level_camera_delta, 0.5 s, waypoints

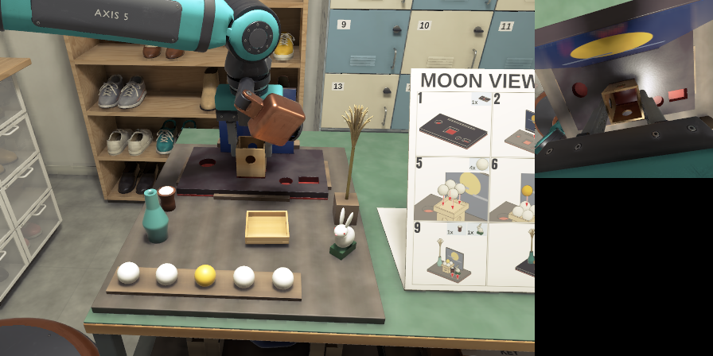R -29 358 676, 1 99 13, 100 0 -5, 52. Camera 433, 0 53 85, 100 0 0

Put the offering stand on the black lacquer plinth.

R501514500500500500495
